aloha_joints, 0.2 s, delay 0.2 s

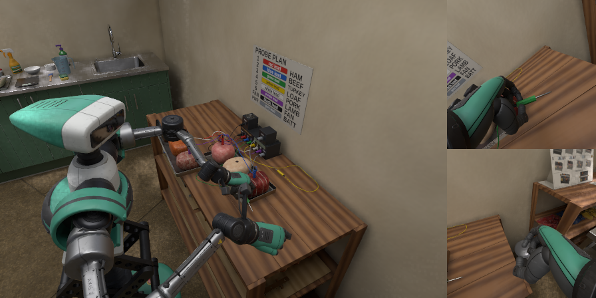R joints 75 88 -58 117 73 -57 80, 526 -329 238, 30 50 -81, 83 -55 -3, 12, tips 17 28 106, 17 66 108, 6 44 74, -10 40 66, -21 39 59. L joints 93 14 -91 95 38 -86 89, 550 -66 134, 21 0 -98, -97 -8 -21, 0, tips 17 -35 106, 19 -56 107, 7 -45 63, -10 -43 56, -22 -42 51. Torso joints 264. Base. Camera 239 -770 905, 24 78 -57, 95 -30 0
[1.629, 0.236, -1.584, 1.662, 0.667, -1.499, 1.557, 0.00, 0.017, -0.035, 0.106, 0.019, -0.056, 0.107, 0.007, -0.045, 0.063, -0.010, -0.043, 0.056, -0.022, -0.042, 0.051, 1.317, 1.535, -1.007, 2.046, 1.282, -0.996, 1.400, 0.12, 0.017, 0.028, 0.106, 0.017, 0.066, 0.108, 0.006, 0.044, 0.074, -0.010, 0.040, 0.066, -0.021, 0.039, 0.059, 0.264, 0.000, 0.000, 0.000]

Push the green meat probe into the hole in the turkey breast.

[1.755, 0.342, -1.624, 1.816, 0.690, -1.561, 1.298, 0.01, 0.020, -0.051, 0.096, 0.022, -0.041, 0.098, 0.007, -0.046, 0.061, -0.010, -0.043, 0.055, -0.022, -0.042, 0.050, 1.317, 1.534, -1.006, 2.046, 1.282, -0.996, 1.400, 0.12, 0.017, 0.028, 0.106, 0.017, 0.066, 0.108, 0.006, 0.044, 0.074, -0.010, 0.040, 0.066, -0.021, 0.040, 0.059, 0.265, 0.000, 0.000, 0.000]
